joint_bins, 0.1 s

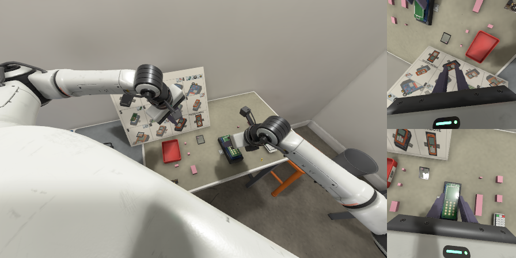R joints 55 19 -71 97 -133 76 25, 492 32 56, 30 31 -90, 72 -70 0, 44. L joints 68 68 -75 131 -120 83 -42, 433 275 142, 38 3 -93, -90 26 -36, 22. Torso joints 378. Base. Head 28 52. Camera 136 36 558, 54 29 -79, 48 -88 0

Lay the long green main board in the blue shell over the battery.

127 128 128 126 127 127 127 82 128 128 128 128 128 128 128 43 128 128 128 128 128 128
